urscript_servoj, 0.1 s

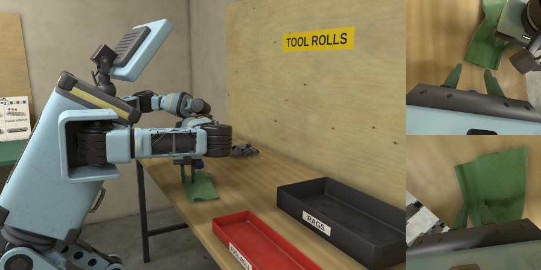R joints 118 12 -95 104 86 -84 23, 424 19 18, 0 1 -100, 93 -36 0, 26. L joints 124 37 -94 91 117 -70 -57, 534 99 94, -14 -48 -87, -96 27 0, 51. Torso joints 345. Base. Camera 11 -1136 501, 37 90 -24, 92 -39 -2
servoj([2.0654, 0.2050, -1.6668, 1.8089, 1.4941, -1.4650, 0.4051]) # right
rq_move(194) # right
servoj([2.1667, 0.6492, -1.6482, 1.5935, 2.0427, -1.2141, -0.9954]) # left
rq_move(137) # left
set_torso([0.345])
set_base([0.000, 0.000, 0.0000])

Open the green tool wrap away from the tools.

servoj([2.0635, 0.2043, -1.6683, 1.8079, 1.4910, -1.4637, 0.4057]) # right
set_base([0.000, 0.000, 0.0001])
